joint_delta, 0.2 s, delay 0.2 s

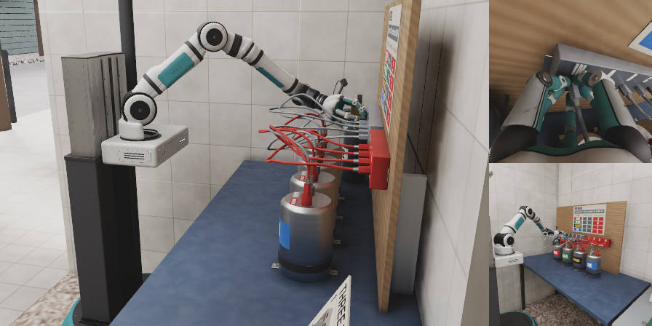R joints -28 41 86 -106 47 -110, 827 206 292, 91 -32 -26, -40 -76 -51, 22, tips 0 -14 144, 17 -5 146, 13 18 147, -12 17 147, -18 -6 146. Torso joints 605. Base. Camera 792 -1510 635, -22 93 -29, 97 23 0

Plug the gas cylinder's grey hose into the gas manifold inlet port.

R488500483573527445488t500495502i500499500m498496499r501497500l500500500 B500500500
